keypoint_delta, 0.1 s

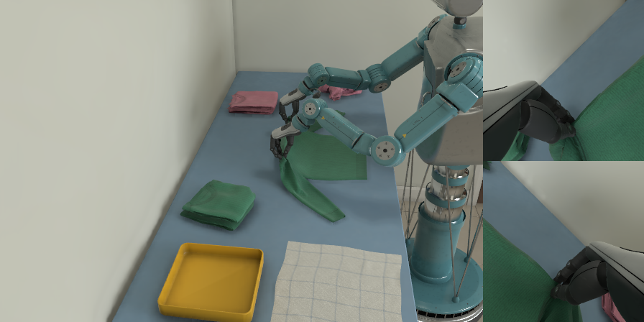R 152 887 1777, -4 100 1, -98 -4 17, 0, tips 15 36 125, 22 51 126, 4 49 127. L 107 888 1511, -4 100 1, 98 4 -17, 0, tips 15 -37 125, 22 -51 126, 5 -50 126. Base. Camera 966, -2 52 86, 100 4 0

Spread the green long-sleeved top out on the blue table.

R504466500494500501494499501t505538481i497477488m501486492 L503465499492501501492500501t505462480i497525487m500512493 B500500500
